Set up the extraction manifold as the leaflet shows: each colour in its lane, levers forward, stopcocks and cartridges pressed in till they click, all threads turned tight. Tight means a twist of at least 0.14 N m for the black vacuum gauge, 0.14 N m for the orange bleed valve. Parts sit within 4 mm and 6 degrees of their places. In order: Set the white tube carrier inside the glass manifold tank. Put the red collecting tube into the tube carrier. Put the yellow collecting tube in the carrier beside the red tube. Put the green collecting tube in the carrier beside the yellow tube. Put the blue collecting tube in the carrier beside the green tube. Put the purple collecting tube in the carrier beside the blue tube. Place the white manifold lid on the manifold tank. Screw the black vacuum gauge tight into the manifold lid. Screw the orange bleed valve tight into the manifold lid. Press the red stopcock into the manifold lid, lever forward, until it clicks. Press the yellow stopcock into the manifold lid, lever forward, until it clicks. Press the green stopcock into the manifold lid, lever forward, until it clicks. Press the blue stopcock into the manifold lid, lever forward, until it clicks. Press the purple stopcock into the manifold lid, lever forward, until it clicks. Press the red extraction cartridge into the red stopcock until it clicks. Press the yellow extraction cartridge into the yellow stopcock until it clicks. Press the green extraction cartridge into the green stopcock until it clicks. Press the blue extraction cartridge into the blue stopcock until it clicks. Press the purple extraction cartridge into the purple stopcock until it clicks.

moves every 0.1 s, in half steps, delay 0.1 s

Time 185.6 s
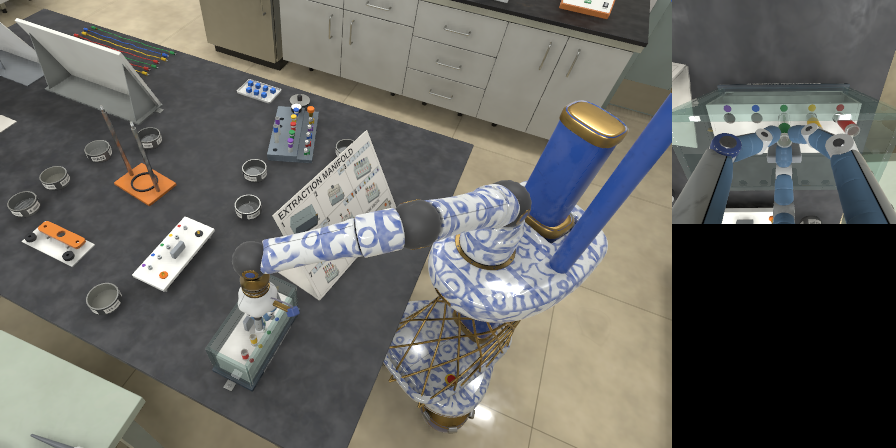C551 R464750375500600500417500444010t500487646i511507646m489506646e542666384

R500520500t501510495
Rt501510495
R500506500t501510495
Rt501510495i487491492
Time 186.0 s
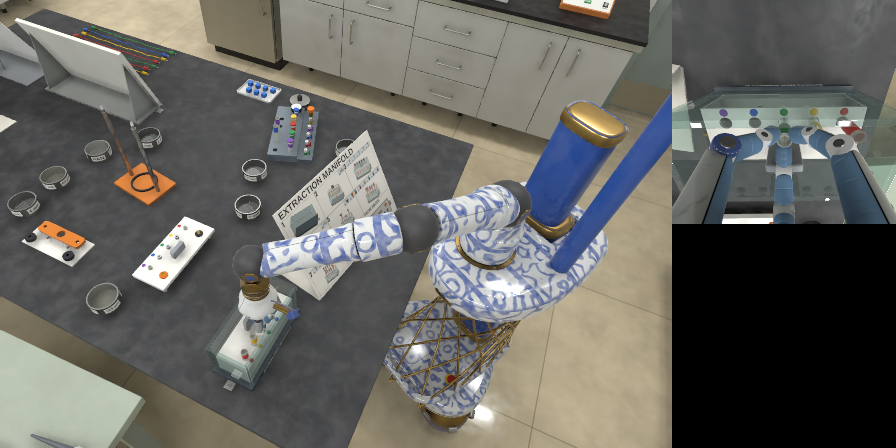C551 R463751375500600500417500444010t500487646i511507646m489506646e542668384

Rt501510495m511495494
Rt501506497i492495496m506497497
R500504500t500501500i499500500m501500500
R500502500t500499500i501500500m499500500
R500500500t500499500i501501500m499501500
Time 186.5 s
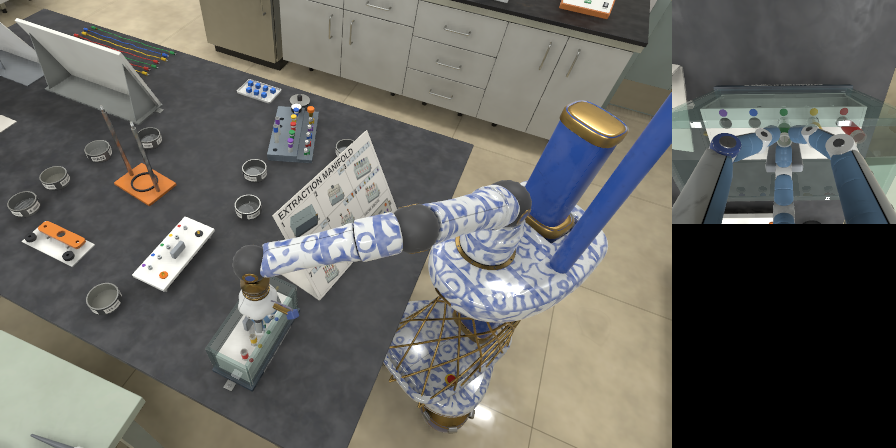C551 R463751375500600500417500444012t500486647i512508647m488506647e542668384

R500496500t500498499i502501499m498501499
R500490500
R500478500m498501500
R502460500t500499500
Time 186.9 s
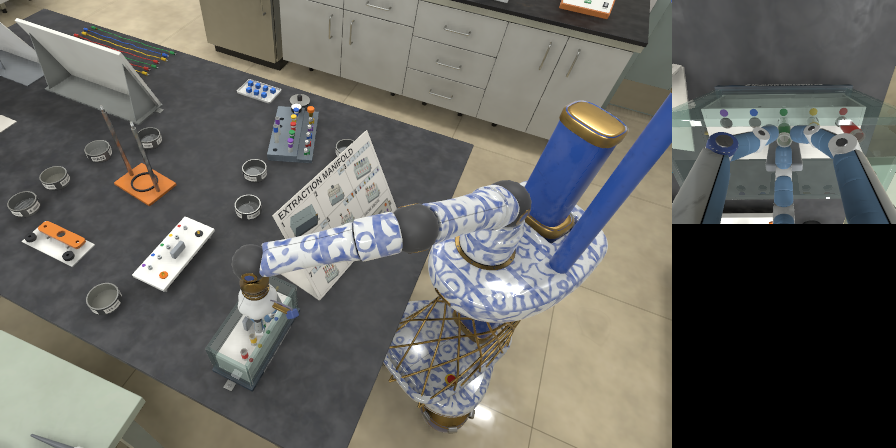C551 R463750375500600500417500444016t500484646i514509646m487507646e542667384

R502452500t500497500i502501500m497502500
R500454500500496500500m498502500
R500466500
R500484500i501500501
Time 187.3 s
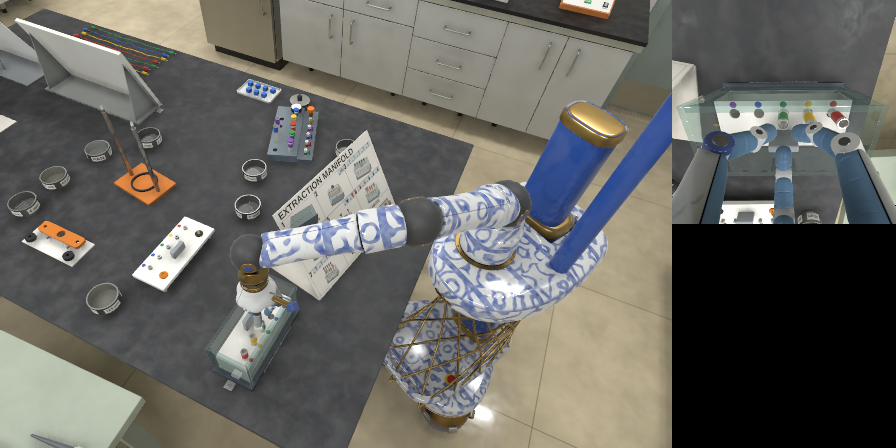C551 R463741375500600500418500442020t500482646i515510646m484509646e543663386

Ri501500501
hold
hold
B499500500
B495500501
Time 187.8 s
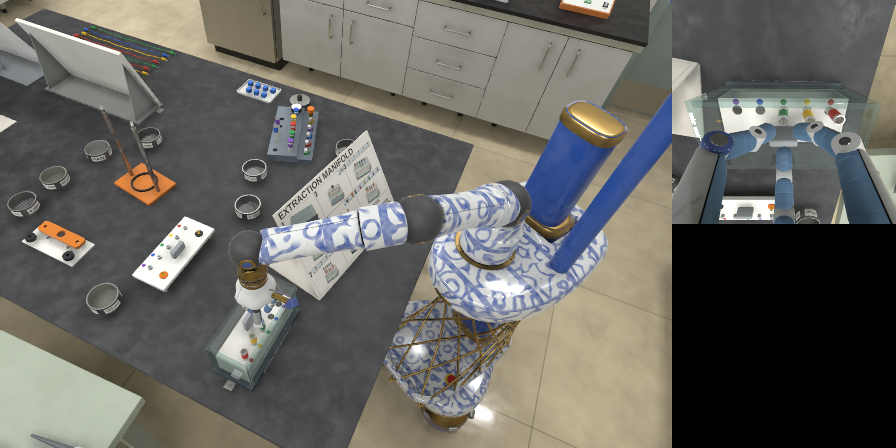C551 R463740375500600500418500442022t500481646i516510647m484509646e543663386

B488500503
B482499505
B476499506
B469499508
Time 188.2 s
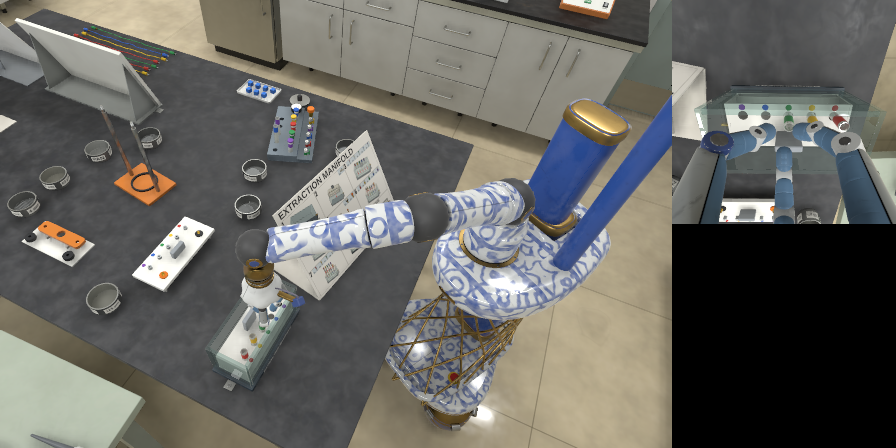C551 R469740377500600500419500441022t500481646i516510647m484509646e550663389

B463499509
B457498511
B452498512
B447498514
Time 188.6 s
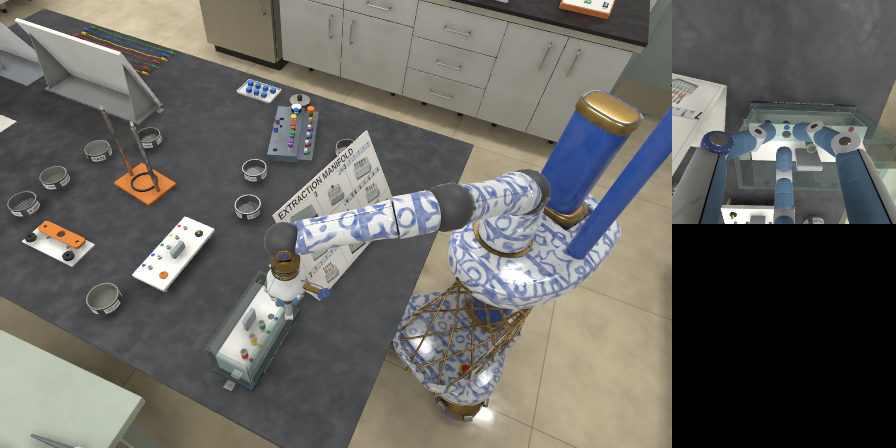C551 R484740382500600500421500439022t500481646i516510647m484509646e566663398

B443497515
B439497515
B435497516
B432497517
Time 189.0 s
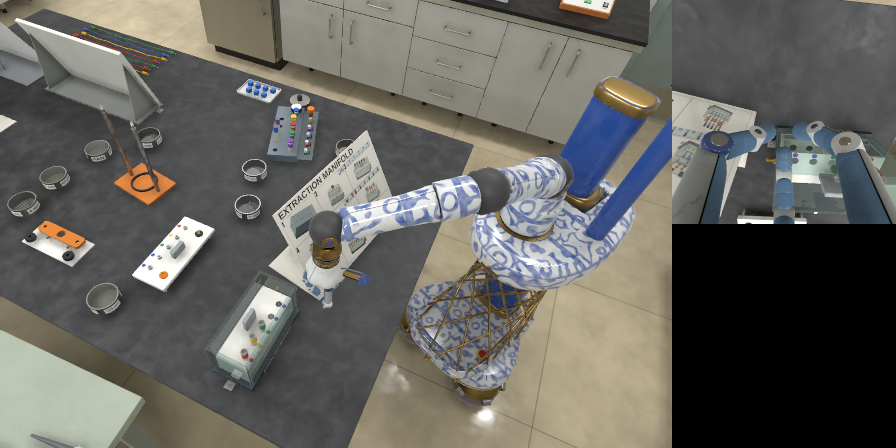C551 R507740391500600500423500436022t500481646i516510647m484509646e589663411

B430497518
B429496518
B427496519
B426497519
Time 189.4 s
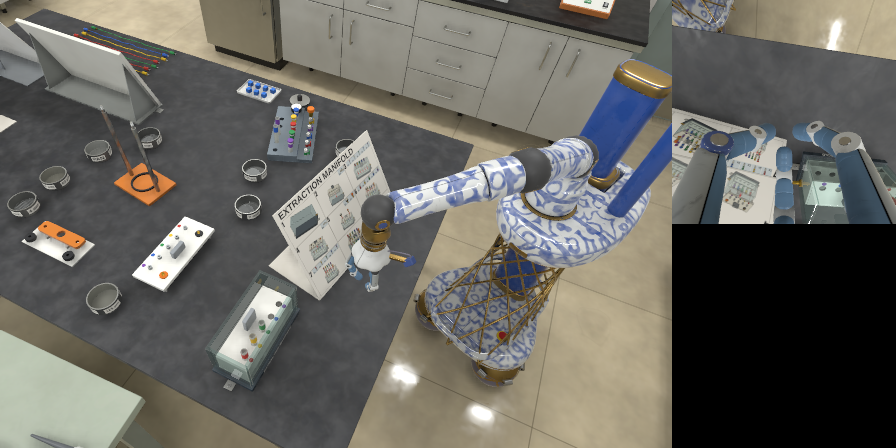C551 R534740404500600500427500432022t500481646i516510647m484509646e615663428

B426497518
B427496518
B429496518
B430497518
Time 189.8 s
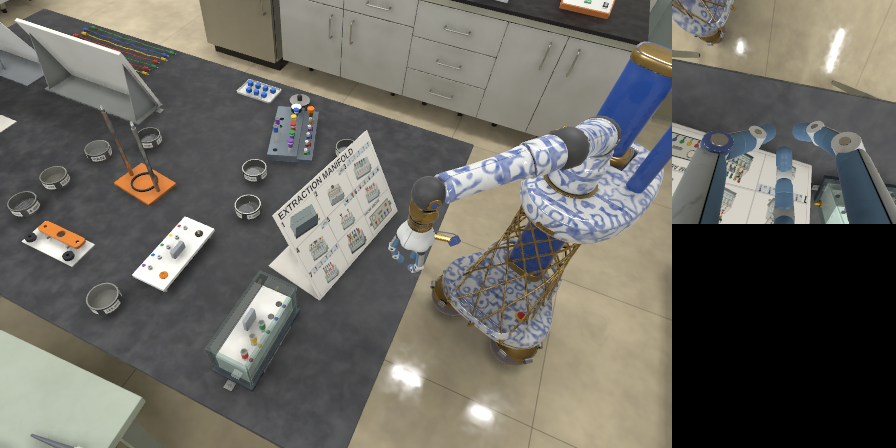C551 R561740418500600500431500428022t500481646i516510647m484509646e640663447

B432497517
B435497517
B439497516
B443497514
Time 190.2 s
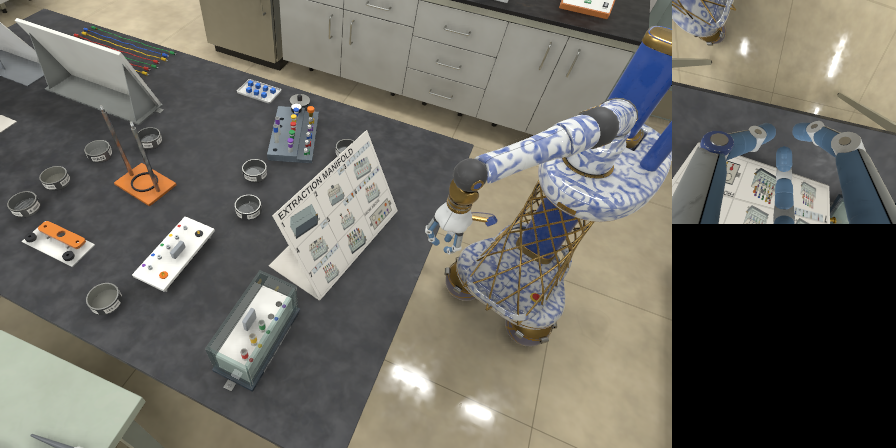C551 R585740433500600500435500424022t500481646i516510647m484509646e662663465

B448498513
B453498512
B457498511
B463499510
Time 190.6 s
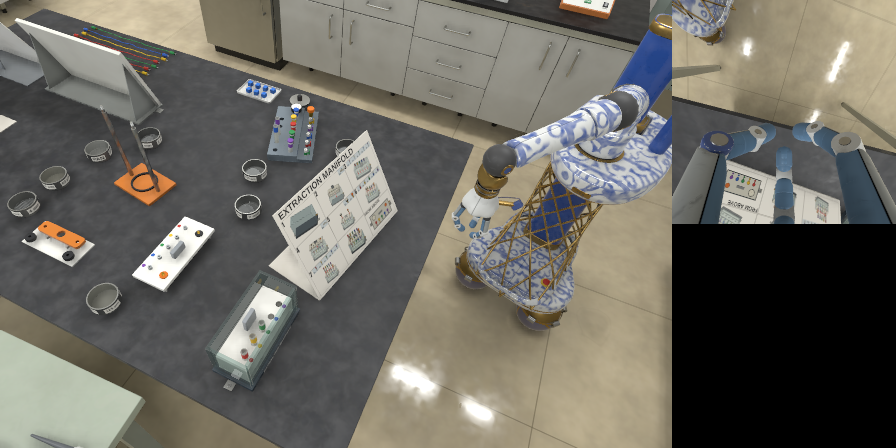C551 R603740444500600500438500422022t500481646i516510647m484509646e678663479

B469499508
B476499506
B482499504
B488500503
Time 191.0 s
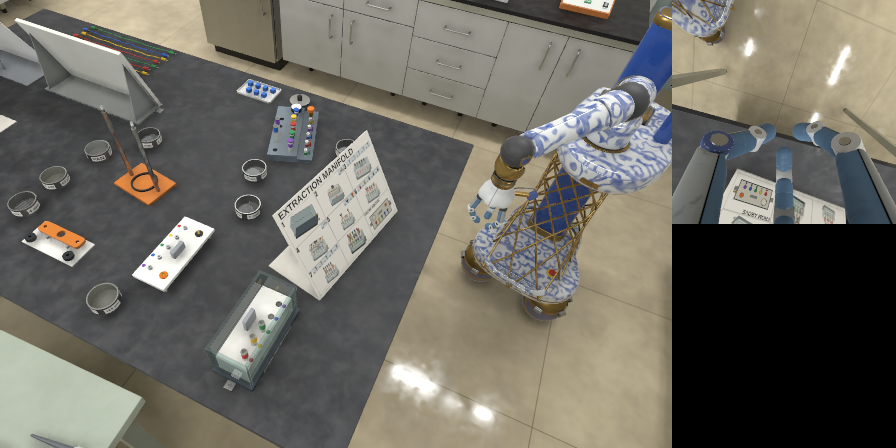C551 R613740451500600500439500420022t500481646i516510647m484509646e686663486

hold
B498498500
B498494500
B496490500
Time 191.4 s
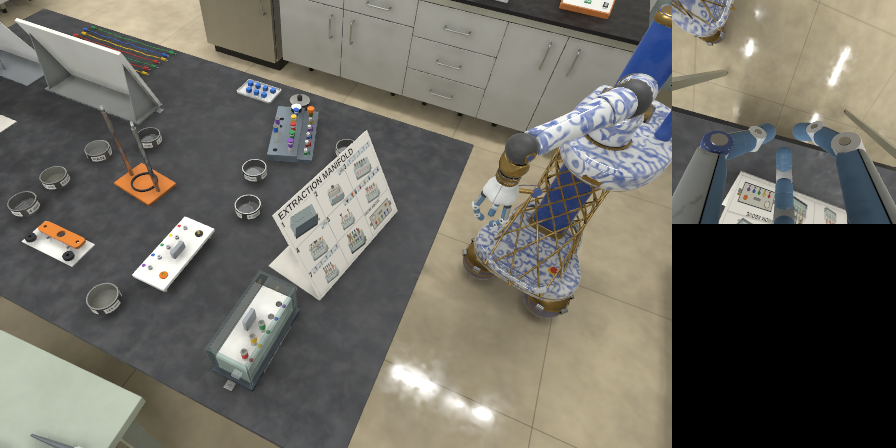C551 R614740453500600500440500420022t500481646i516510647m484509646e687663488

B494487500
B492483500
B490478500
B488474500
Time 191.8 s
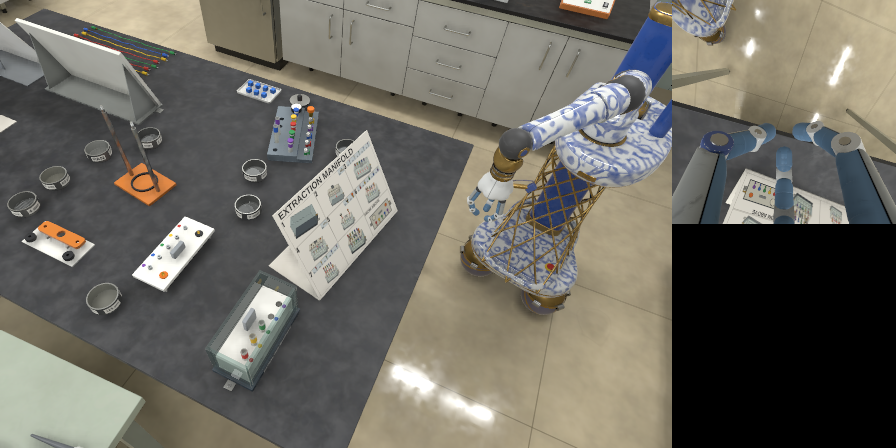C551 R611740459500600500440500420022t500481646i516510647m484509646e683663495

B486471500
B485468501
B483464501
B482461500
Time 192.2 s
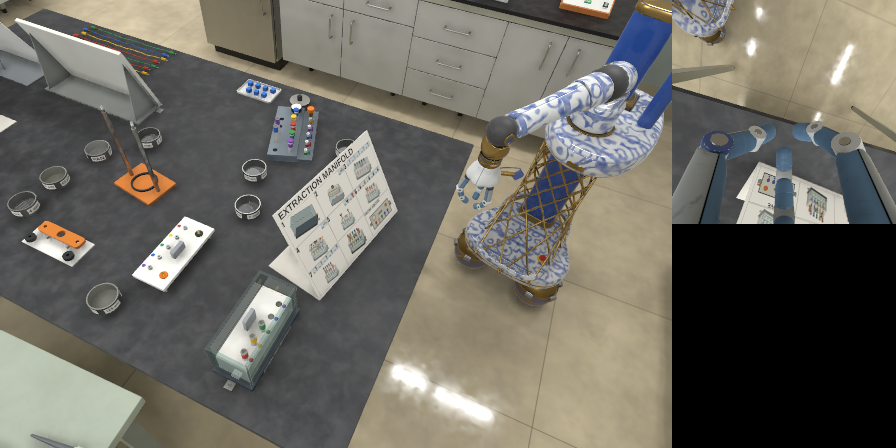C551 R605740472500600500440500420022t500481646i516510647m484509646e677663509

B481459500
B479457501
B478455501
R500498502 B478453500
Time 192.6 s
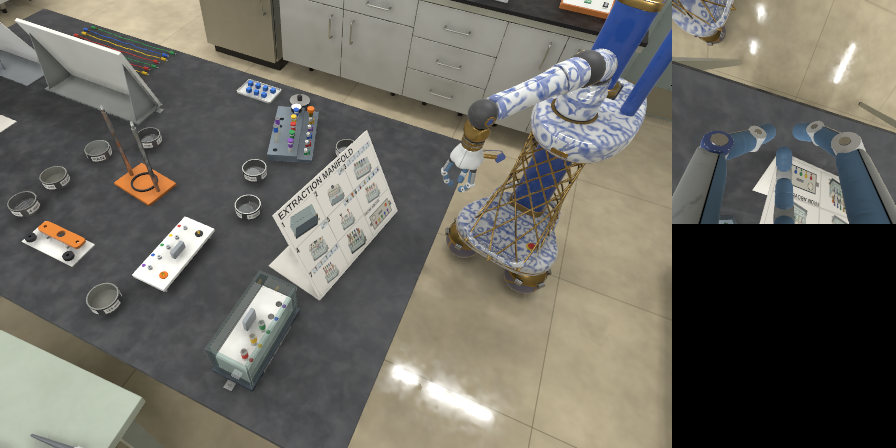C551 R596740490500600500440500420022t500481646i516510647m484509646e668663527

B477451500
B477451500
B477450501
B476450501
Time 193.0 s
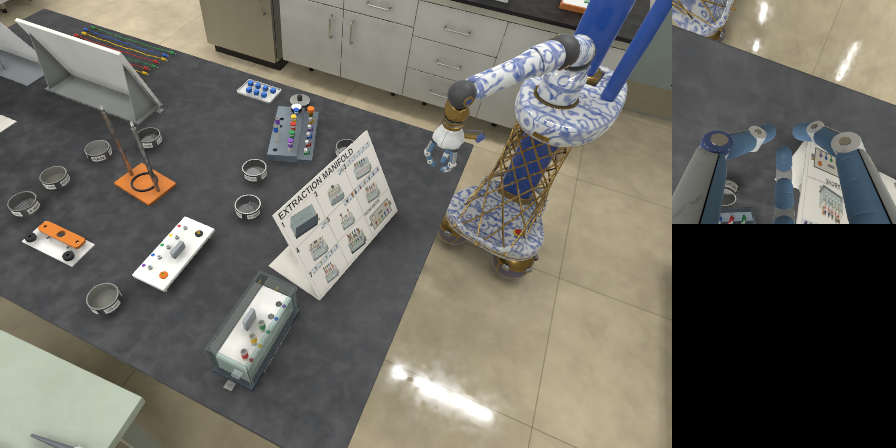C551 R586740511500600500440500420022t500481646i516510647m484509646e657663548

B476450500
B477451500
B478452501
B478453501
